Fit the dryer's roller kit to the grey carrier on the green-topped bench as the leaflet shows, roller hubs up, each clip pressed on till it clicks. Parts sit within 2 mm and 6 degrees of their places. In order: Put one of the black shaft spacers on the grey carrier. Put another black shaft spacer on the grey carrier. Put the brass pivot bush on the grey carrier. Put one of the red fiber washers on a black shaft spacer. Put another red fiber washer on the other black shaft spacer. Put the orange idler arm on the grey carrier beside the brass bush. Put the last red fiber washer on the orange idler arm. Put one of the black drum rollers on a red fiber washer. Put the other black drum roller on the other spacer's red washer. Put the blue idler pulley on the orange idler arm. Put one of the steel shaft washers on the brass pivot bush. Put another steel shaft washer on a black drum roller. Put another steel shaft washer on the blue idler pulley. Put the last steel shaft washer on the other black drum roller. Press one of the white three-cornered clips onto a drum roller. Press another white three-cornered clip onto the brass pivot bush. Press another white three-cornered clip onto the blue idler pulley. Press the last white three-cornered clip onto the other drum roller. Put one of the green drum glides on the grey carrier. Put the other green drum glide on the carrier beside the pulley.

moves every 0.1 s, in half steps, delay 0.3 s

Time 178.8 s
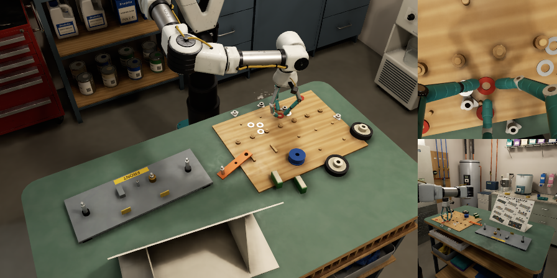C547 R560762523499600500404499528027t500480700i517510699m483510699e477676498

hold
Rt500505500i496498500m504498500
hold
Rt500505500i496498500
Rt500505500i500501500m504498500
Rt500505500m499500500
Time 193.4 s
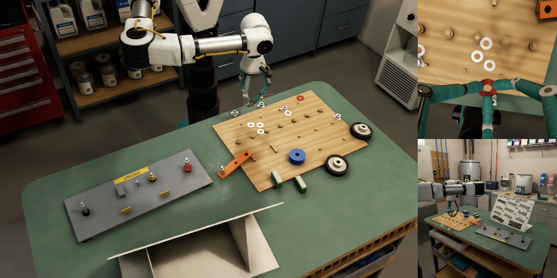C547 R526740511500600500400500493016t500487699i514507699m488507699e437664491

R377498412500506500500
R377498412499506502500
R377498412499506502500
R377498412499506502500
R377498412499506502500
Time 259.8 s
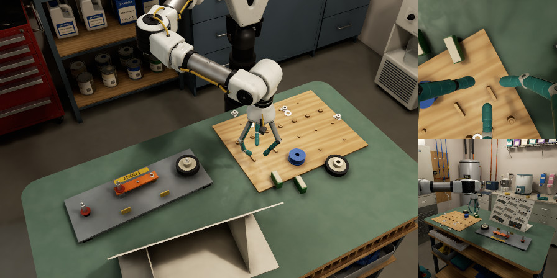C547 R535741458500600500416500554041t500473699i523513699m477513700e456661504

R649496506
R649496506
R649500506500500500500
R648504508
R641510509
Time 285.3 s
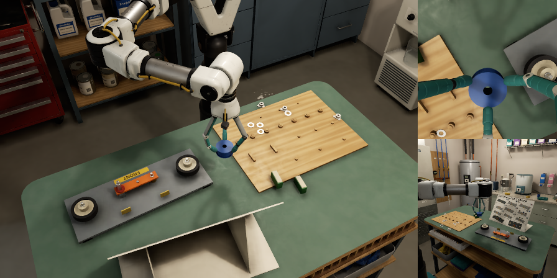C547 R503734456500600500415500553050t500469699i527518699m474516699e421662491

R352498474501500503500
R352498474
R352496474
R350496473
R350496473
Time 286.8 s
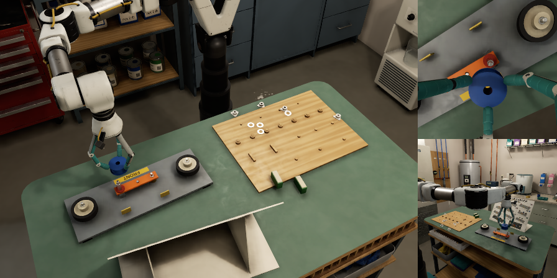C547 R423734441499600501415499553050t500469699i528517699m474516699e382662520

hold
hold
Ri483489495
R503496504
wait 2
R504508489
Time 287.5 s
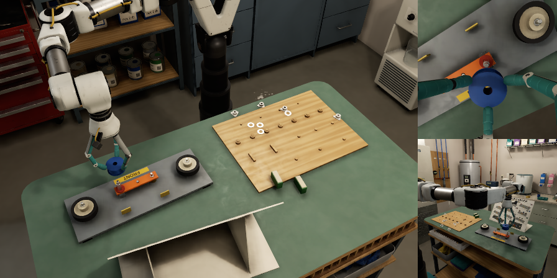C547 R422734441499600500415499553050t500469699i528517699m474516699e382662520

R504520472i483491495m515491496
R505530466
R503532470497500501500e518502476
R501528482e512502486
R501522494e505498491
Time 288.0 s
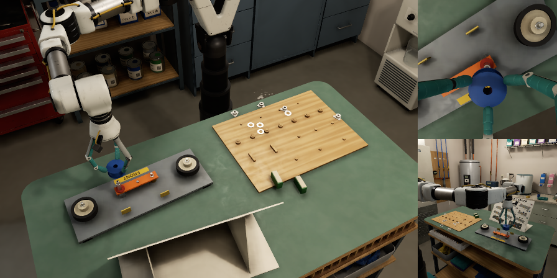C547 R423736438499600500415499553050t500469699i528517699m474516699e383662519

R500520500e505504496
R501518503e502504497
R501518503
R501518503
R501526503
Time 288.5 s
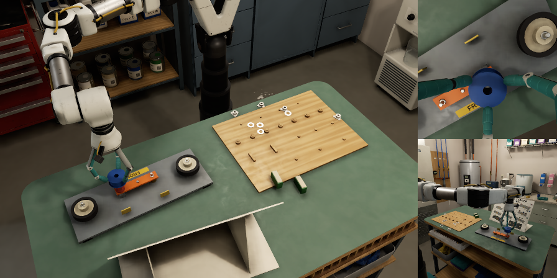C547 R423742435499600499415499553050t500469699i527517699m474516699e386663516

R503534504i484489495
R503536504
R503530504
R503518504
hold
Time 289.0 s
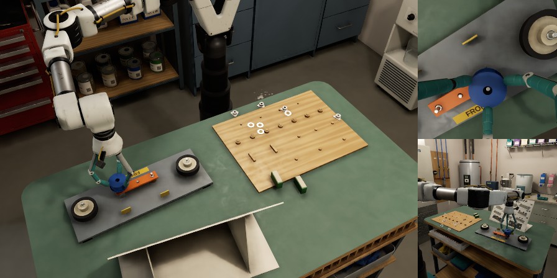C547 R423747435499600499415499553050t500469699i528517699m474516699e386664516

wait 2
R501498503
hold
Rt500508499i487493497m511493497
Rt500503499i496498499m504498499
Rt500499500i501500500m500501500
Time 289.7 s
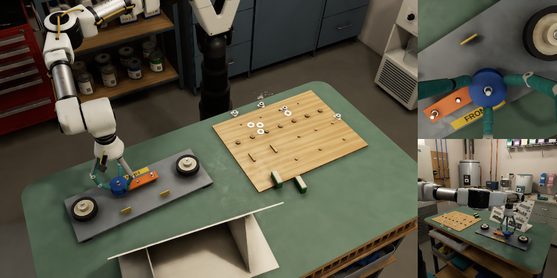C547 R423751435499600499415499553050t500469699i528517699m474516699e386665516

Rt500499500i501501500m499501500
Rt500498500i501501500m499501500
Rt500498500i502501500m498501500
Rt500496500i503502500m497502500
Rt500497500m496502500
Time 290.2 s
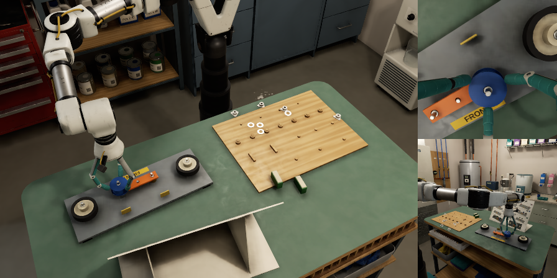C547 R423751435499600499415499553054t500466699i530518699m472517699e386665516

Ri501500500
Rt500499500i501500500m497500500
hold
R503496504
R503492504
R504474505
R509454508500502500500
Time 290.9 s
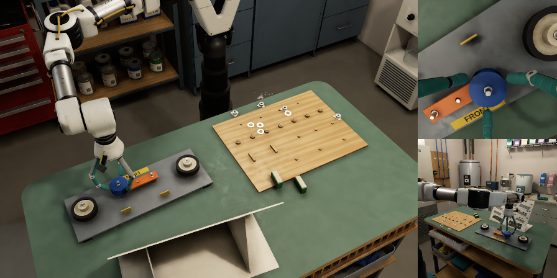C547 R423751435499600499415499553063t500462699i533519699m467519699e386665516

R535444524502504501500
R563446542503506499500
R595460560504508500500
R612472570504510500500
R623482576504510500500
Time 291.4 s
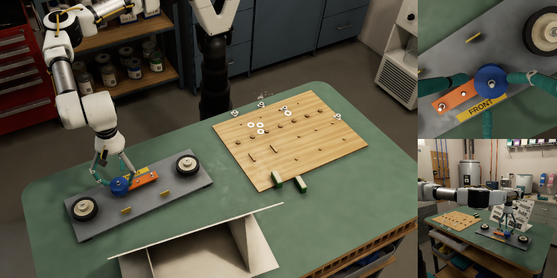C547 R425745436499600500416499554063t500462699i533519699m467519699e386664516

R625490580504510500500
R627494580504510500500e524498474
R627496580504510500500e532496468
R627496580504510500500
R627498580504510500500
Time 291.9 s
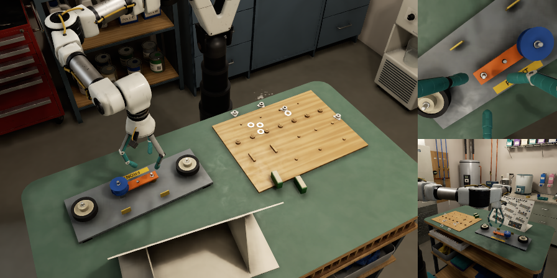C547 R450741451498600502420498560063t500462699i533519699m467519699e389663513

R629498581504510500500
R627498580504510500500
R627496580504510500500
R626496582505512498500e571504451
R626498582505512498500e579502450
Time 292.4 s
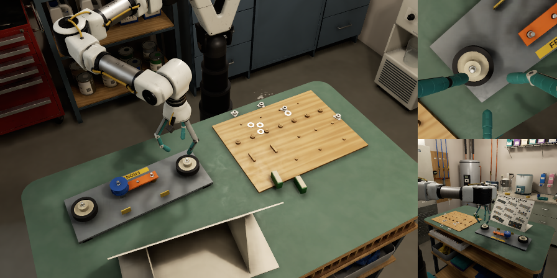C547 R475741466498600505425496565063t500462699i533519699m467519699e398663504

R627498580504510500500e586502450
R627498580504510500500e589502451
R627498580504510500500
R627498580504510500500
R627498580503510499500
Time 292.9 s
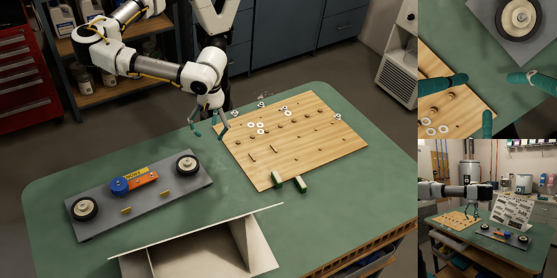C547 R500741482498600508430493571063t500462699i533519699m467519699e415664493

R627498580503510499500
R627498580504512500500
R627498580504512500500e625506478
R627498580504510500500e628504485
R627498580504510500500
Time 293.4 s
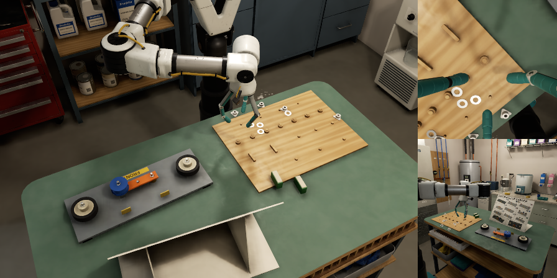C547 R525741497498599510435491575063t500462699i533519699m467519699e438665485

R626502582503510502500
R625508579502510501500
R623516579503510499500
R611530572503510499500
R594542562503508499500
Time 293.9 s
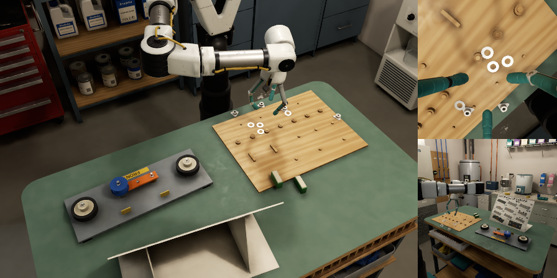C547 R548741511498599513440488579063t500462699i533519699m467519699e460666483

R567550544
R542550528
R521536516
hold
hold
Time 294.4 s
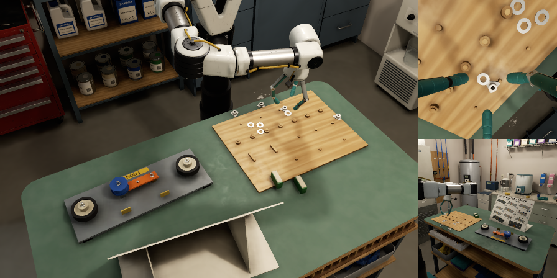C547 R568749523498599515445486582063t500462699i533519699m467519699e484672487

hold
hold
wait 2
R499498502
R499500502
hold
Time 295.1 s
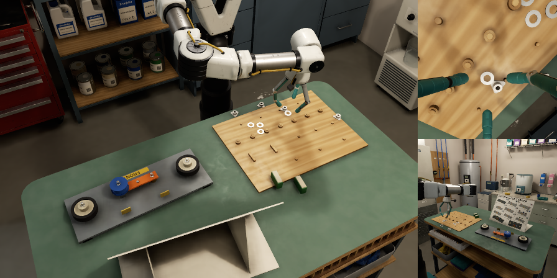C547 R569752524499599515444487582063t500462699i533519699m467519699e485673487

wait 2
R501504503t500502500i498499500m502499500
R500510504499502502500t500508500i493496500m507496500
R500516504t500511500i490494500m510494500
R501520507t500511500i490494500m510494500
R501522507t500511500i490494500m510494500
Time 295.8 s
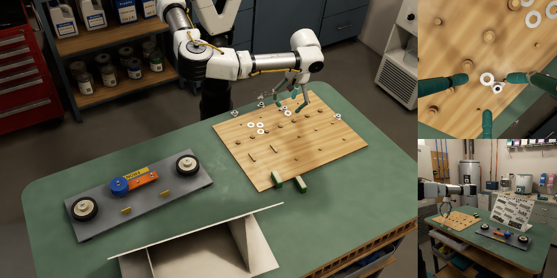C547 R569753524499599515445487582058t500465699i531518699m469518699e485674488

R501522507t500502500i498498500m503499500
R502522505499500502500t500506499i492495498m508496498
R502522505t500503500i497499500m503499500
R501524507t500503499i496498499m503498499
R499524506t500506498i492496498m508495498
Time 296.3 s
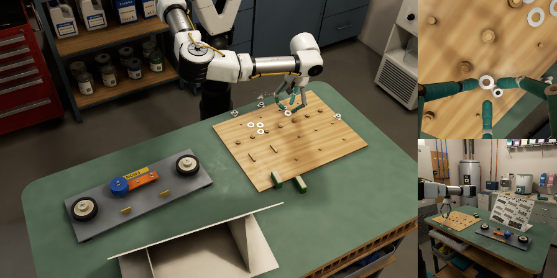C547 R569757525498599515445487583032t500478699i520511699m481511699e486675488

R499520506t500500501i500500501m500500501
R500516504t500503500i496498499m504498499
R500512504t500497502i505502502m495503502
R500510504
hold
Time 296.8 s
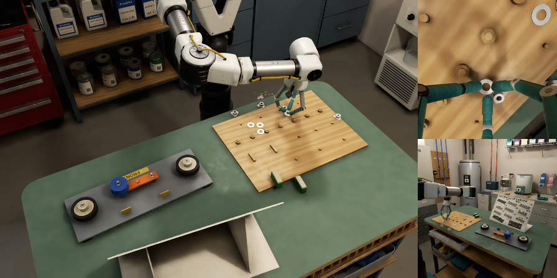C547 R568762525497599515445486583018t500483699i513508698m487508698e486678489

R501502503
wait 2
Rt500504500i496498500m504498500
hold
Rt500504500i496498500m504497500
Rt500504500i496498500m504497500
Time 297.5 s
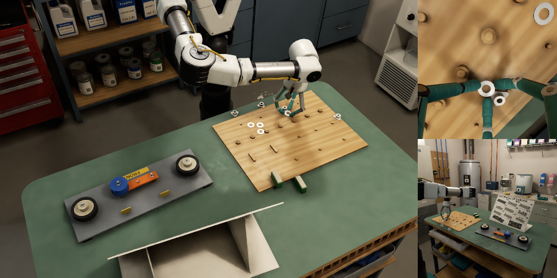C547 R568763525497599514445487583023t500483699i516509699m484509699e486679489

Rt500504500i496498500m504497500
Rt500504500i495498500m504498500
Rt500499500i495498500m501500500
Rt500504499i495497498m506497498
Rt500508497i490494496m511494496
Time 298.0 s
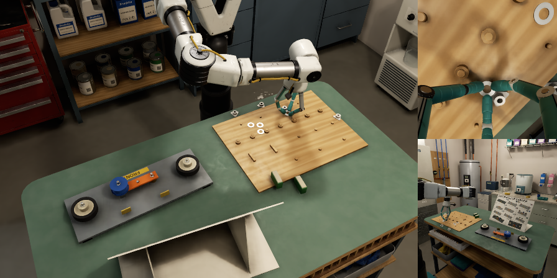C547 R568763525497599514445486583012t500488700i511506700m489506700e486679489

Rt500511496i487493494m514492494
hold
hold
R501478503
R499454502
R490420497
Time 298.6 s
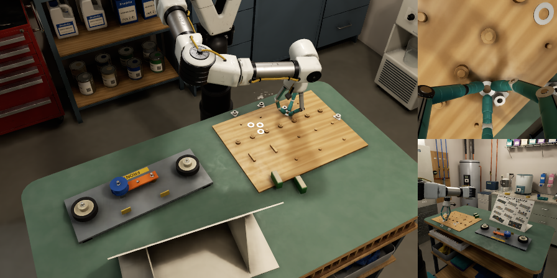C547 R568763525497599515445486583012t500488699i511506700m489506700e486679489

R475402488497500501500
R448400471
R423410454497500501500
R399432439497500501500e387454476
R385452431496500500500
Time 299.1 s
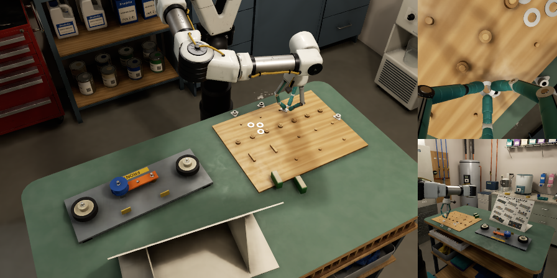C547 R566751524498599514445487583012t500488699i511506700m489507700e483672487

R378474427
R376486426496500500500
R377494424
R376496423495500502500
R375498425
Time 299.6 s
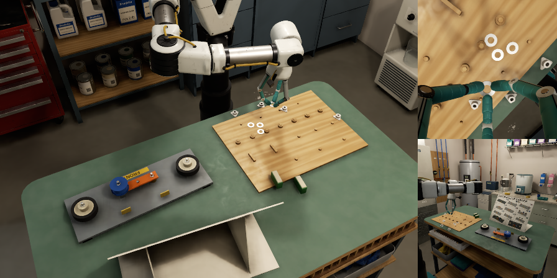C547 R548741513498599512445489583012t500488699i511506700m489507700e463665483

R375498425495500502500
R375498425e370492535
R375498425496500500500e371490542
R375498425496500500500
R375498425495500502500
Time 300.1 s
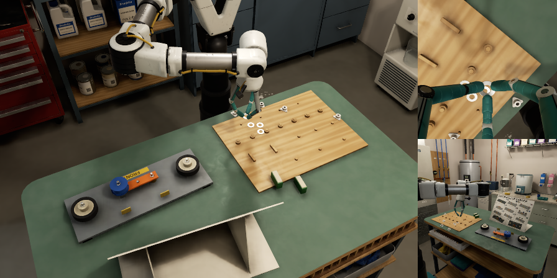C547 R523740497498600509446492583012t500488699i511506700m489507700e436664486

R375496425495500502500
R377496424
R377496424496500500500
R375498425496500500500
R373498424496500500500
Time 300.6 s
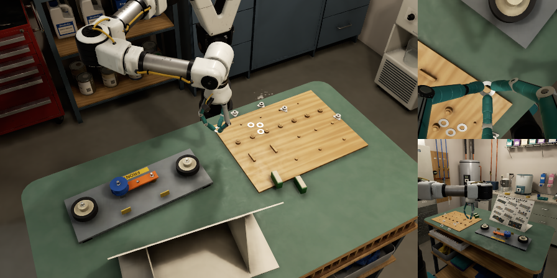C547 R496740480499600506445494584012t500488699i511506700m489507700e409663497

R375500425495500502500e429496557
R376500423495500502500e438492553
R377504424493500501500
R385510431
R398514440496500500500
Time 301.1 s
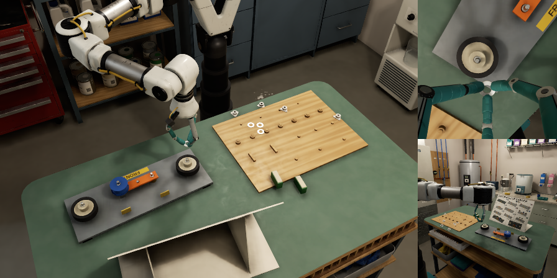C547 R471740464499600503445497584012t500488699i511506700m489507700e394663508

R421522453
R445526467
R469522482
hold
hold
